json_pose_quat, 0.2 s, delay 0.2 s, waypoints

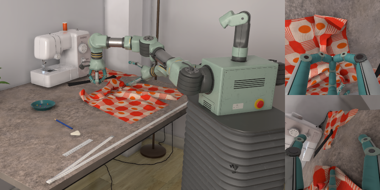R 765 233 50, 78 53 -33, -27 -18 -95, 142, tips 0 -82 147, 71 41 147, -71 41 147. L 573 499 74, 8 -3 -100, 70 71 4, 2, tips 0 11 132, 9 -5 132, -4 -3 132. Camera -1222 874 655, 89 -31 -33, -33 -95 2
{"right": {"position": [0.765, 0.233, 0.050], "rotation": [0.513, -0.719, 0.381, -0.272], "gripper": 0.142, "thumb": [0.000, -0.082, 0.147], "index": [0.071, 0.041, 0.147], "middle": [-0.071, 0.041, 0.147]}, "left": {"position": [0.573, 0.499, 0.074], "rotation": [0.041, 0.381, 0.924, 0.003], "gripper": 0.002, "thumb": [0.000, 0.011, 0.132], "index": [0.009, -0.005, 0.132], "middle": [-0.004, -0.003, 0.132]}}

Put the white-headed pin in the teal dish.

{"right": {"position": [0.765, 0.232, 0.043], "rotation": [0.511, -0.720, 0.383, -0.273], "index": [0.068, 0.047, 0.146], "middle": [-0.069, 0.049, 0.146]}, "left": {"position": [0.545, 0.604, 0.074], "rotation": [0.049, 0.376, 0.922, 0.080], "gripper": 0.001, "thumb": [0.000, 0.009, 0.131], "index": [0.006, -0.004, 0.130], "middle": [-0.002, -0.001, 0.130]}}
